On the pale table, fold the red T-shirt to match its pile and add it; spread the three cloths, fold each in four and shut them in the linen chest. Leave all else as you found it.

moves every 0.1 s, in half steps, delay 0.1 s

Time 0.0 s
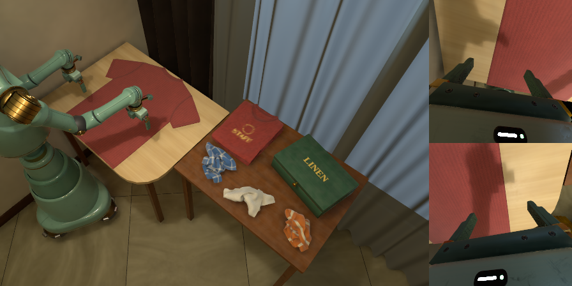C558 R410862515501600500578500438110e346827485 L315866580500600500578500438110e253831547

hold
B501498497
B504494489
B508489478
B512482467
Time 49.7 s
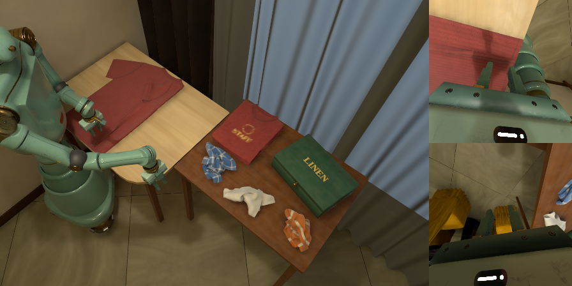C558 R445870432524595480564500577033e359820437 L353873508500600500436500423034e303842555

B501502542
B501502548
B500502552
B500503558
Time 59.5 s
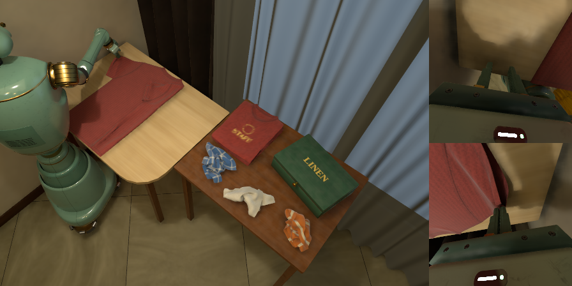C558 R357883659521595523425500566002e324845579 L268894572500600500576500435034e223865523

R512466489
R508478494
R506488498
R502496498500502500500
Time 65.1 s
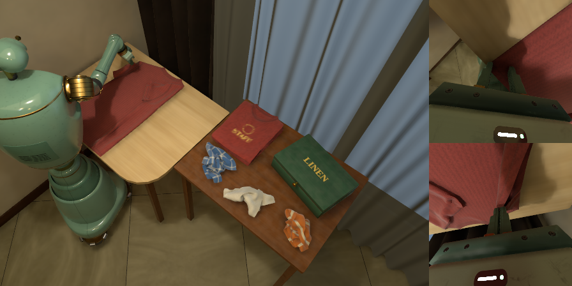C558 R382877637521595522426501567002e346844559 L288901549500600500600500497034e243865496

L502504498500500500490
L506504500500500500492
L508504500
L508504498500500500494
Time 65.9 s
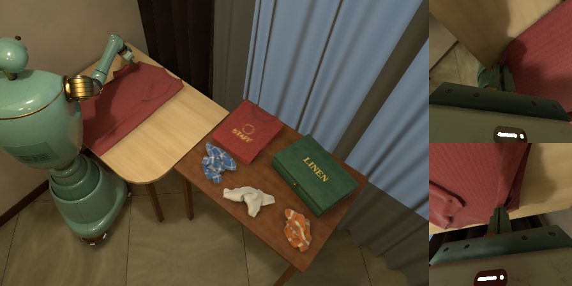C558 R382877637521595522426501567002e346844559 L290901549500600500600500497006e244865497

L508504498
hold
L504504498
hold
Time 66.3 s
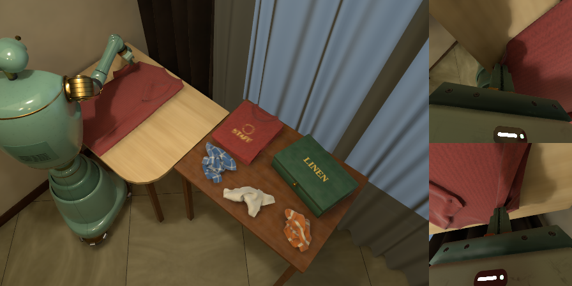C558 R382877637521595522426501567002e346844559 L292901549500600500600500498003e245865497

hold
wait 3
Le471500525
Le444496553
Le437490567
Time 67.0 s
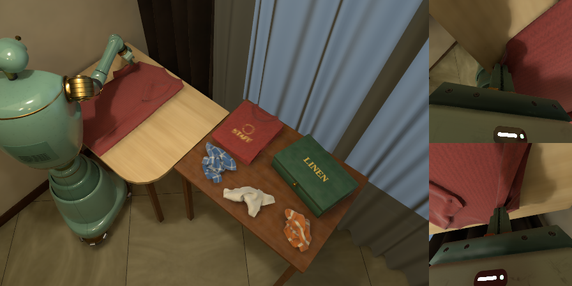C558 R382877637521595522426501567002e346844559 L292901549499600501600501498003e240865502

Le437484573
Le442478577
Le446470579
Le454462578
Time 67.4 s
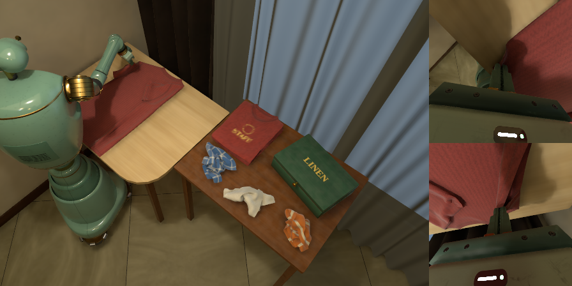C558 R382877637521595522426501567002e346845559 L292901549500600501600500498003e231862514

Le460458578
R500498500 L500502498e471460565
R500494500 L500498498e484476537
R502484502 L500488498498502498500e493486520
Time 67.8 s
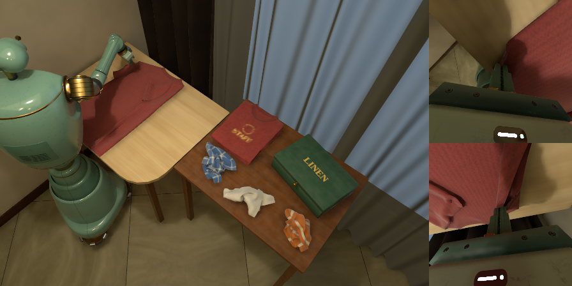C558 R382877637521595522426501567002e346844559 L292901549500600501600500498003e223854530

R502468502500498500500 L502468498498504498500e495482528
R502460502500498502500 L502458498500510500500
R502470502 L502466498500520500500
R502480500 L502476496500526500500
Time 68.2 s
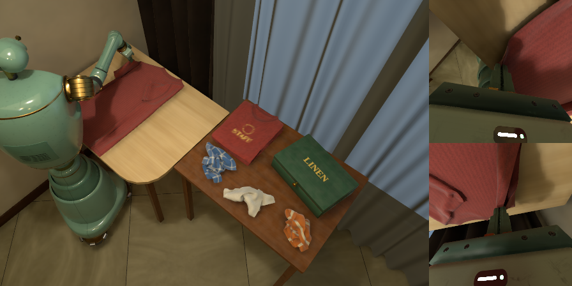C558 R382870638520595523425500567002e347842561 L292894549501600500599499489003e221849536

R500486498 L504482496500530500500
R500486498 L502484498500530502500
R500488500 L502486498500530502500
R500490500 L504488498500530500500
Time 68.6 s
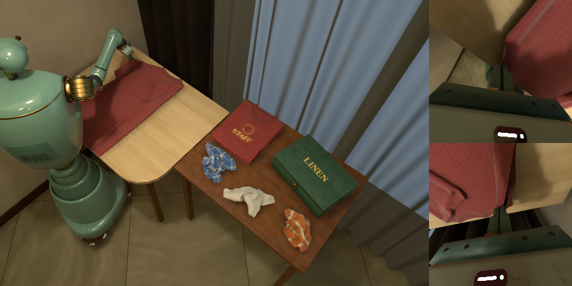C558 R382867638520595523425500567002e347842562 L293891548500600500596500471003e222848539

R502492498 L502490498500530500500
L500494500500528500500
L500496504500522500500
L498500504498514500500
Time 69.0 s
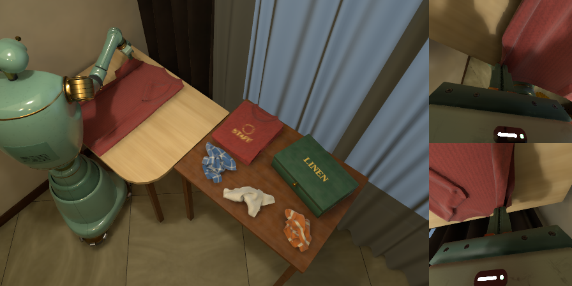C558 R383866637520595523425500567002e347841562 L293889547500600500587500451003e222847540

L498500504500506500500
hold
hold
hold
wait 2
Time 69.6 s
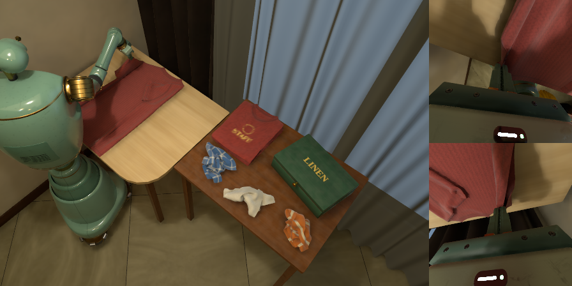C558 R383866637520595523425500567002e347841562 L294889547500600500585500448003e222846541

R498502506
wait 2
L496500506500502500500
Le500504494
hold
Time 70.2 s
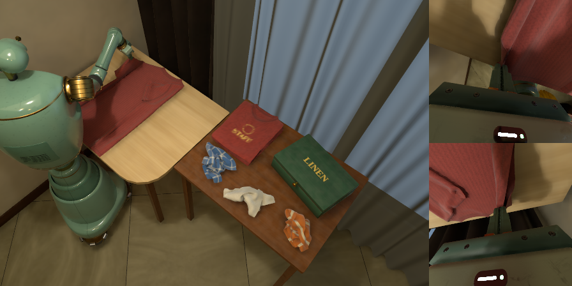C558 R383866637520595523425500567002e347841563 L294889547500600500585500447003e222846541

hold
hold
R498498500
hold
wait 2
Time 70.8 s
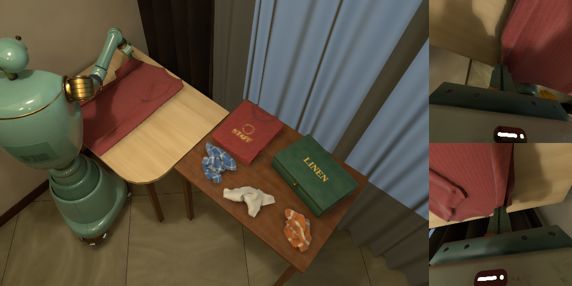C558 R383866638520595523425500567002e347841563 L293889548500600500585500447003e223847540

hold
L500500498
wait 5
B499499500
B495495500
B487489500
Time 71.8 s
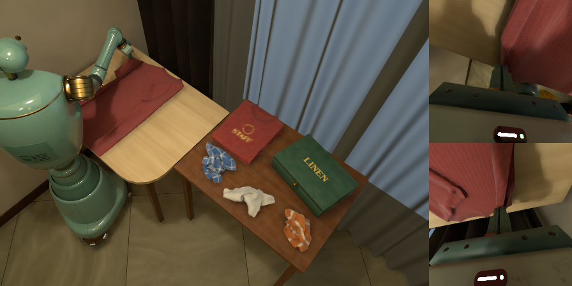C558 R383866637521595522425500567002e348841562 L294889547500600500585499447003e224847539

R504498496502500500500 B479482500
B473476500
B471474500
R500500500 B472476500
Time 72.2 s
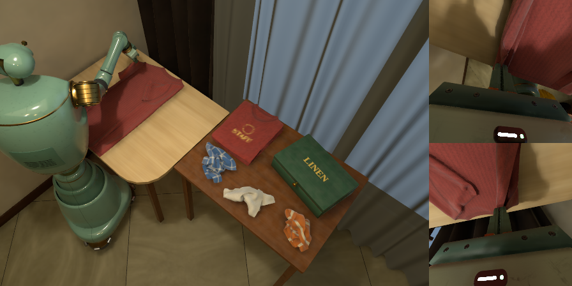C558 R393866629521595523425500567002e355841555 L303889539500600500585500447003e231847532

B477480500
B485487500
B493494500
hold
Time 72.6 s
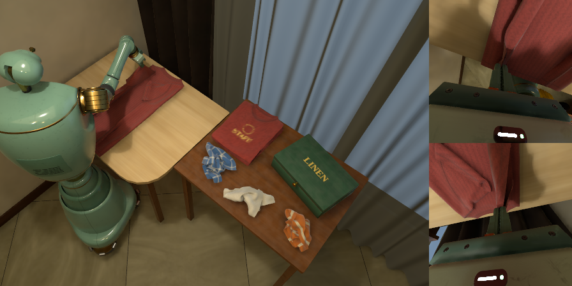C558 R401866621520595523425499567002e365841546 L312889531500600500585500447003e241847524

hold
hold
hold
hold
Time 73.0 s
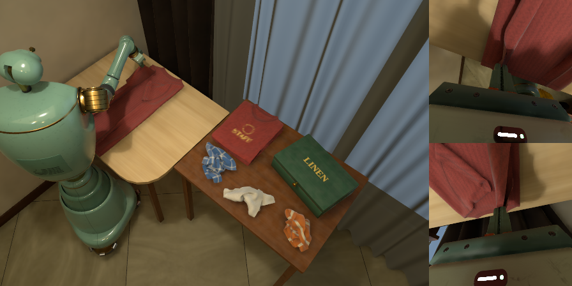C558 R401866621521595523425500567002e365841546 L312889532500600500585500447003e241847523

hold
hold
hold
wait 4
R504506496502500502500 L500502498500504500500
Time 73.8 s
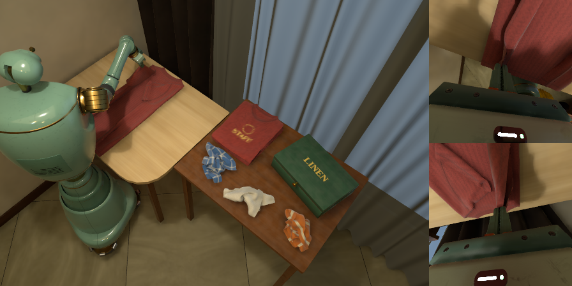C558 R401866621521595523425500567002e365841546 L312889532500600500585500447003e241847523

R508512492504500504500 L500504498500510500500
R513522485504500506500 L502506498500516500500
R519530481506500508500 L502508498500522500500
R523534479508500508500 L502510498500524500500
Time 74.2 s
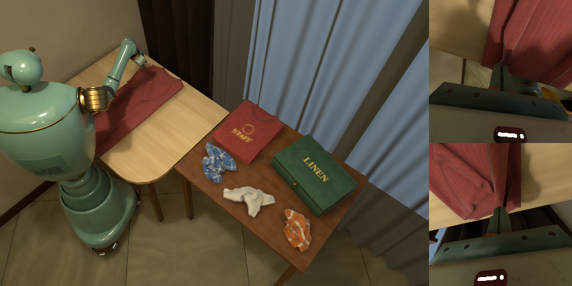C558 R403870619517595526425496566002e366845543 L312890531500600500580500440003e241848523

R521534479508500508500 L502510498502524500500
R519534479506500508500 L502510498502522500500
R521534479506500510500 L502512498500522500500
R521534481508500510500 L502512498500524500500
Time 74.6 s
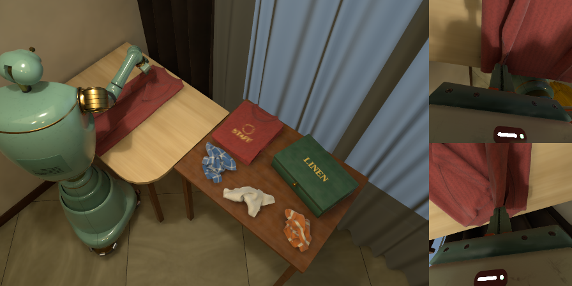C558 R408878615512594531426488566002e367849538 L312893531500600500568500427003e242848522

R521532481508500508500 L500510498500524500500
R515524483506500506500 L500506498500518500500
R511516487504500504500 L500504498500512500500
R506508494
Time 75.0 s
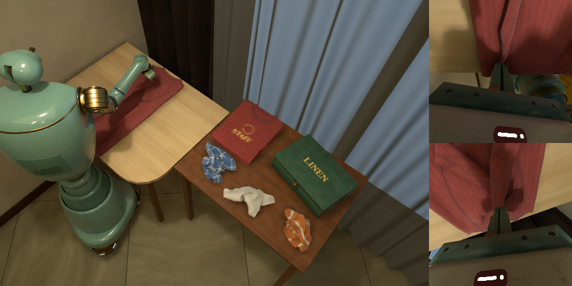C558 R411883612507593536427480565002e368851534 L313895531500600500557500418003e241849521

hold
L500500500
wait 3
R500498498
R500496496
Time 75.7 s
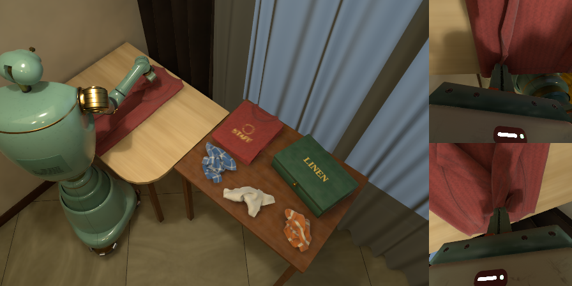C558 R412884611506593536427479565002e368852534 L313895531500600500555500417003e242849521

hold
hold
hold
B498498500
B492493500
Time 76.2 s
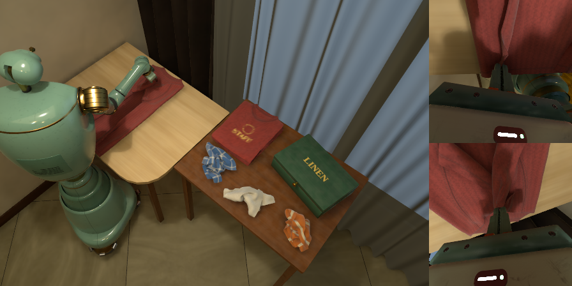C558 R412884611506593536427480565002e368852533 L313895531500600500555500417003e242849521

B484487500
B479482500
B480482500
R502500500 B486488500
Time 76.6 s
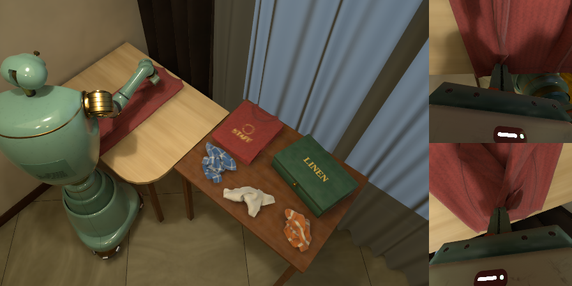C558 R419884604506593536427479565002e374852528 L320895524500600500555500417003e247849516

hold
hold
hold
hold
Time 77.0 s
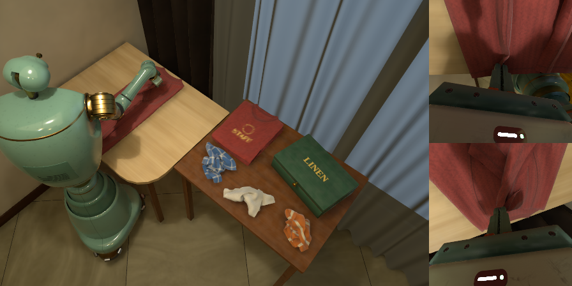C558 R421884603506593536427480565002e377852525 L322895523500600500555500417003e251849513

hold
R504506496500500504500 L500502498500504500500
R508514494502498510500 L500504500500508500500
R514524489505498518500 L502506498500510500500
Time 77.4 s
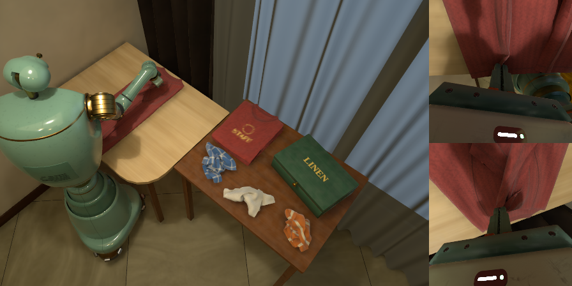C558 R422886602503593537427477564002e378852525 L322896522500600500553500415003e251849513

R517530483505496522500 L504506496500514500500
R519532483505496524500 L504508496500516500500
R519532483505496524500 L502508498500516500500
R517524487503498518500 L502506498500514500500
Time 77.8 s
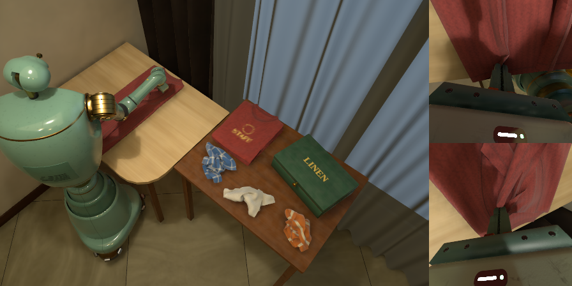C558 R426893599486591540430462561002e385853524 L323897522500600500544500410003e251849512

R512514489503498512500 L502504498500510500500
R506506494502500506500
hold
hold
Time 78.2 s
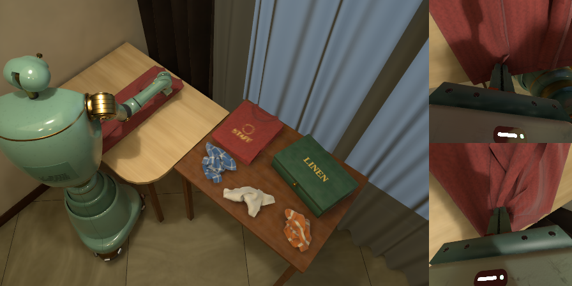C558 R428895597481589541432458560002e387854524 L323898522500600500540500408003e252850512

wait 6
R500498500
hold
hold
hold
R504500494 L498500500
R507500488500498500510 L498500500500500500510
R511500483500498500505 L498500500500500500504
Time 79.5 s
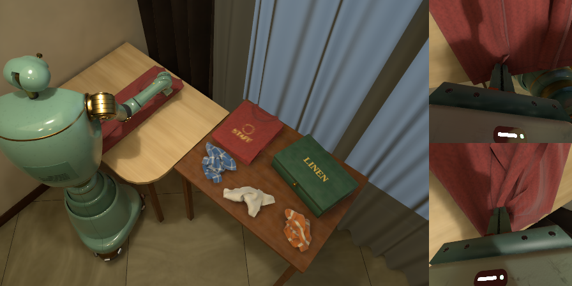C558 R428895596481589541432458560002e387854524 L323898522500600500540500408003e251850512

R513498483500500500512
R511496487 L500498498502500500510
R510496492500500500508 L502496498502500500518
R508494494 L502494498
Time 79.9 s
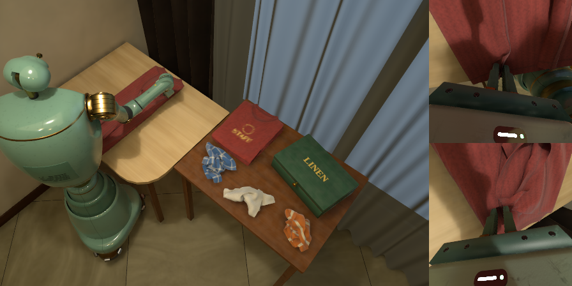C558 R431895594481589541432458560022e389855522 L323898522500600500540500408022e251850512

R508492492500500502503 L502492498500500500503
R511490487 L500494498
R517486485 L500494500
R515484487
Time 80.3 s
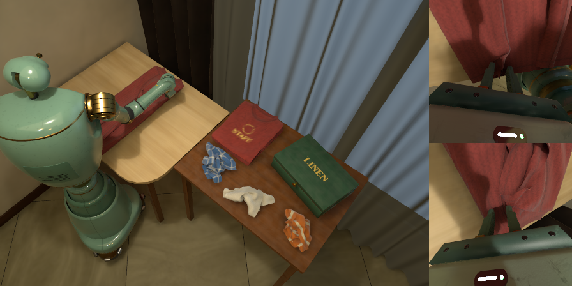C558 R434893591480589541432457560025e392855520 L323897522500600500540500408025e251849513

R512488491e506498502 L500496500
R506494494e500498504
hold
hold
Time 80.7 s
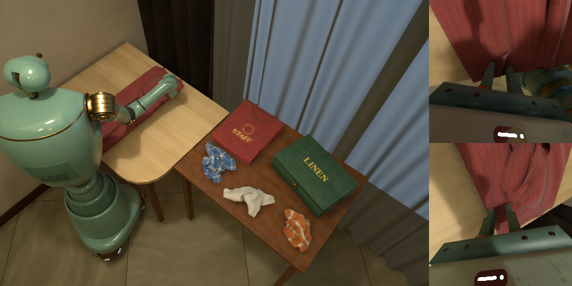C558 R435891590480589541432457560025e392855520 L323896522500600501540501408025e251849513

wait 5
R498494500 L500496498
R498482502e492480508 L500484500e499468518
R500468500e487458513 L500468500e495438528
R500454500e488446511 L500454500e497424528
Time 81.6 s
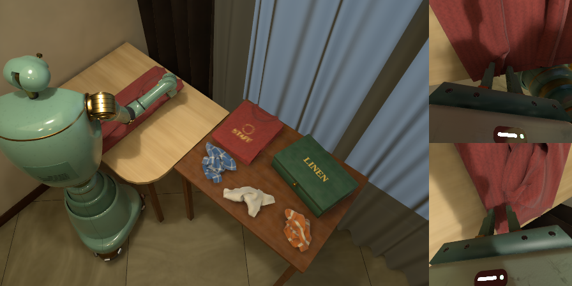C558 R435888590480589541432457560025e391851522 L323894522500600501540501408025e251842516

R500446498e492448508 L500446498e497422528
R500452498e494450506 L500452500e499430520
R500460500e494450504 L500458500e501438512
R500460500e494450504 L500460500e500440510
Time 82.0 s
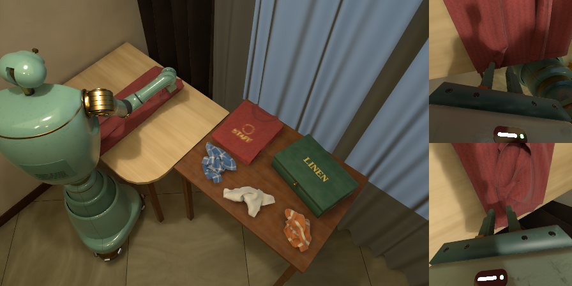C558 R435879590480589541432457560025e390843523 L323884522500600501540501408025e251830520

R500460500e494450504 L500460500e500440508
R500460498e494450502 L500460498e500438508
R498460498e494450504 L500458498e502436510
R500462498e492450506 L500460500e502436510
